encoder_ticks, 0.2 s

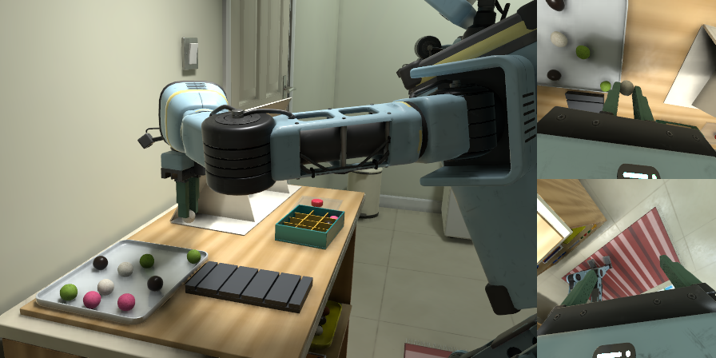R joints 148 83 -102 112 -81 105 -150, 401 -459 215, -1 -1 -100, 0 -100 1, 110. L joints 107 59 -75 95 84 -96 50, 530 376 104, 0 1 -100, 26 -96 -1, 23. Torso joints 386. Base. Camera -160 991 423, 60 -75 -27, -78 -63 2
3728,2996,883,3324,1131,3237,337,110,3267,2722,1194,3128,3004,958,2615,23,386,0,0,2048

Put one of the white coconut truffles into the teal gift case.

3729,2996,883,3324,1131,3237,337,110,3259,2722,1193,3241,3016,956,2734,19,386,0,0,2048
